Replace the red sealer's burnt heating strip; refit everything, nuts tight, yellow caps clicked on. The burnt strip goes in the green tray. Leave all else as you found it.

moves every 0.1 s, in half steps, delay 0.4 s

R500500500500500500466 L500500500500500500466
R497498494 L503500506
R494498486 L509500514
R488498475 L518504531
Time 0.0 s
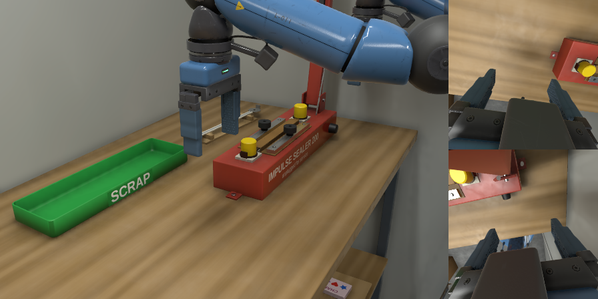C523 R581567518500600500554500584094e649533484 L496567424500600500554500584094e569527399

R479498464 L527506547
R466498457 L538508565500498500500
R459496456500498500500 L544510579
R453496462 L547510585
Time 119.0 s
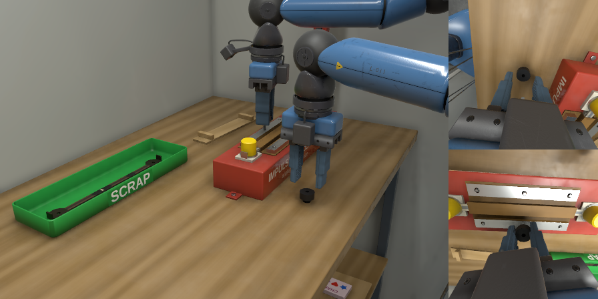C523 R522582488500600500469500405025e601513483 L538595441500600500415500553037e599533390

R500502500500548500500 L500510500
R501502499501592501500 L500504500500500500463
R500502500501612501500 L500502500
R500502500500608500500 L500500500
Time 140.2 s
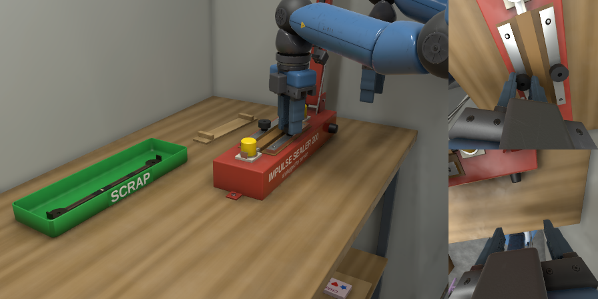C523 R584573505500600500552500586070e657533480 L535584481500600500479500598025e581527416

L499500501500608500500
L499500501500606500500
L499500501500606500500
L500500500500606500500
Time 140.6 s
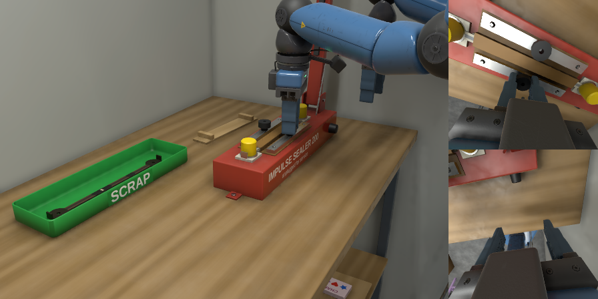C523 R584573505500600500552500586070e657533480 L535584481500600500549500587025e581527416

L500500500500608500500
L500500500500608500500
L500500500500606500500
L499500501500606500500
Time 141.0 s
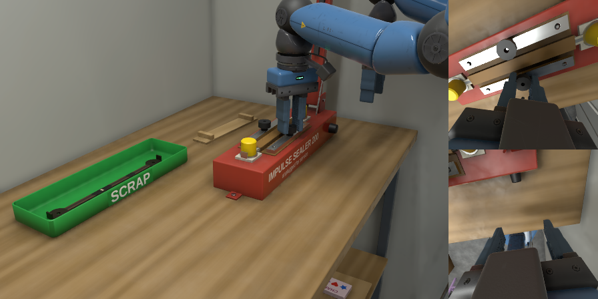C523 R584573505500600500552500586070e657533480 L535584481500600500597500524025e581527416

L499500501500608500500
L499500501500608500500
L499500501500608500500
L499500501500606500500
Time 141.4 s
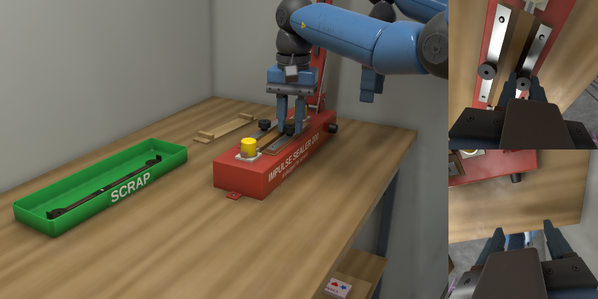C523 R584573505500600500552500586070e657533480 L535584481500600500584500446025e581527416

L500500500500472500500
hold
hold
hold
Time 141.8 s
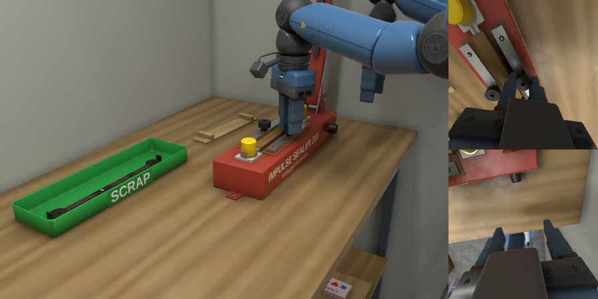C523 R584573505500600500552500586070e657533480 L535584481500600500523500403025e581527416

hold
L500500500500496500512
hold
hold
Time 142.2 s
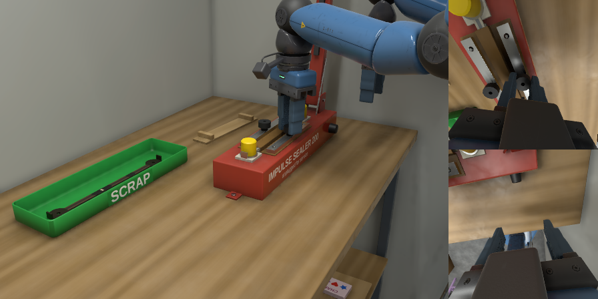C523 R584573505500600500552500586070e657533480 L535584481500600500549500413025e581527416

hold
hold
hold
L500498500
L500494500
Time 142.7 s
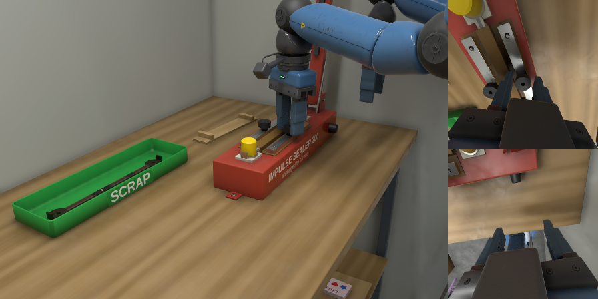C523 R583573505500600500552500586070e657533480 L535584481500600500550500414037e581527416

L500486500
L500478500
L500474497500494500533
L501468487500476500500
L502464472500454500500
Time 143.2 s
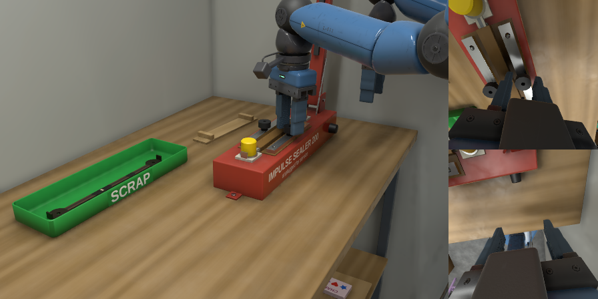C523 R584573505500600500552500586070e657533480 L535583481500600500550500414037e581527416

L501468449500432500500
L502476428500416500500
L502484407500410500500
L502490395499410499500
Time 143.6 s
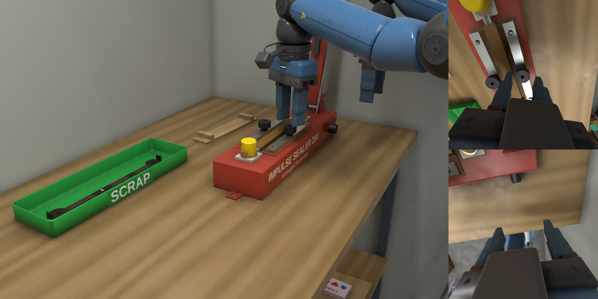C523 R583573505500600500552500586070e657533480 L535576479500600500561500421050e582528414

L503496391499410499500
L503502394500410500500
L502508398500410500500
L502508407497410500500
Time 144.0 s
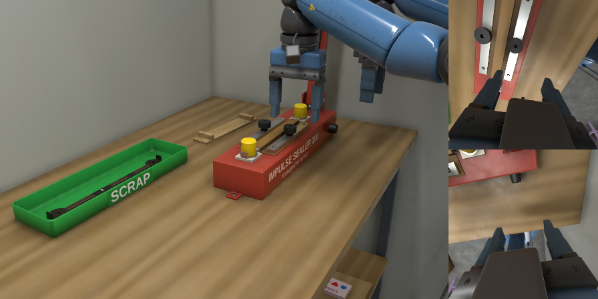C523 R583573505500600500552500586070e657533480 L535572461500600500596500473070e588532402

L502508422497410500500
L502508442500416500500
L502504463500436500500
L499502480499458499500
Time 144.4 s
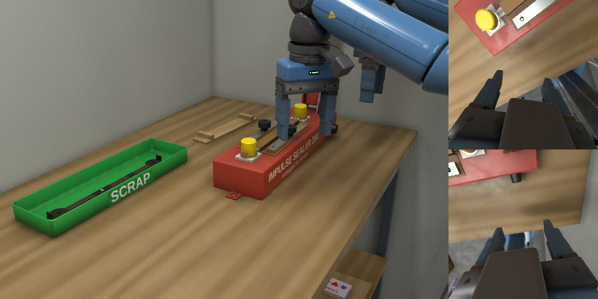C523 R584573505500600500552500586070e657533480 L536572436500600500587500549070e598533390

L498502493499480499500
hold
hold
hold
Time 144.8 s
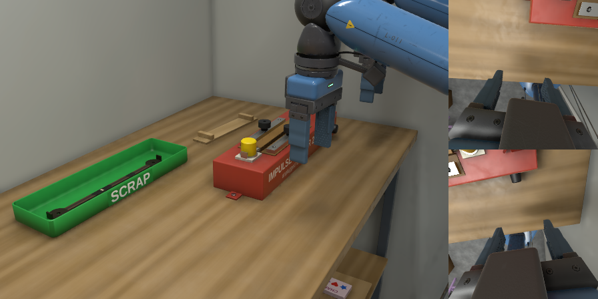C523 R584573505500600500552500586070e657533480 L536573426500600500553499585070e603533387

hold
hold
hold
hold
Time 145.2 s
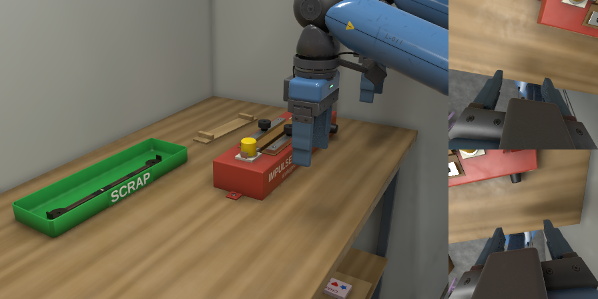C523 R583573505500600500552500586070e657533480 L536574426501600500551500586070e603533387

hold
hold
hold
hold
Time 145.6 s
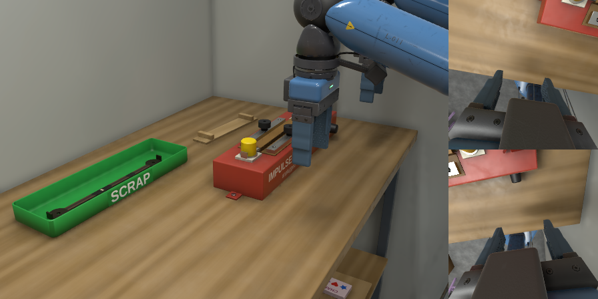C523 R584573505500600500552500586070e657533480 L536574426501600500551500586070e603533387

hold
hold
hold
hold
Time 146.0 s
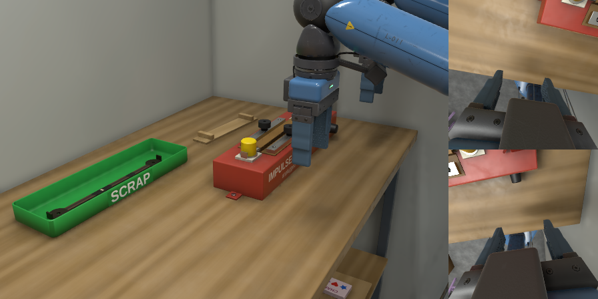C523 R583573505500600500552500586070e657533480 L536574426501600500551500586070e603533387

done
